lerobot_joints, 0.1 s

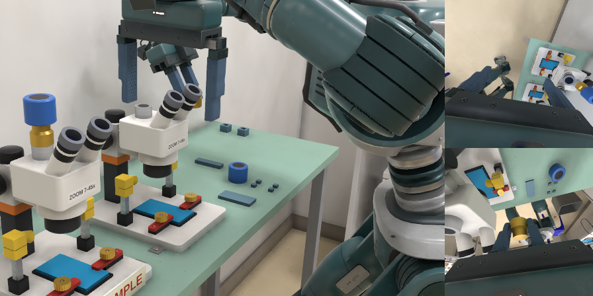R joints 98 36 -93 92 -54 98 80, 398 -121 221, -47 18 -87, -37 -93 0, 34. L joints 151 76 -118 113 -64 112 -71, 329 366 351, 1 0 -100, 94 -35 1, 110. Torso joints 362. Base. Camera 175 1018 541, 12 -93 -35, -99 -15 4
{"right_j1.pos": 97.8, "right_j2.pos": 35.9, "right_j3.pos": -93.2, "right_j4.pos": 92.0, "right_j5.pos": -54.3, "right_j6.pos": 97.5, "right_j7.pos": 79.7, "right_grip.pos": 31, "left_j1.pos": 150.6, "left_j2.pos": 75.7, "left_j3.pos": -118.2, "left_j4.pos": 113.2, "left_j5.pos": -64.4, "left_j6.pos": 112.3, "left_j7.pos": -71.4, "left_grip.pos": 100, "t1.pos": 361.5, "forward.pos": 0.0, "left.pos": 0.0, "turn_left.pos": 0.0}

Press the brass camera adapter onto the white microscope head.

{"right_j1.pos": 99.9, "right_j2.pos": 27.3, "right_j3.pos": -91.7, "right_j4.pos": 79.9, "right_j5.pos": -52.5, "right_j6.pos": 101.9, "right_j7.pos": 78.1, "right_grip.pos": 0, "left_j1.pos": 150.6, "left_j2.pos": 75.8, "left_j3.pos": -118.2, "left_j4.pos": 113.2, "left_j5.pos": -64.4, "left_j6.pos": 112.3, "left_j7.pos": -71.4, "left_grip.pos": 100, "t1.pos": 361.5, "forward.pos": 0.1, "left.pos": 0.0, "turn_left.pos": 0.0}
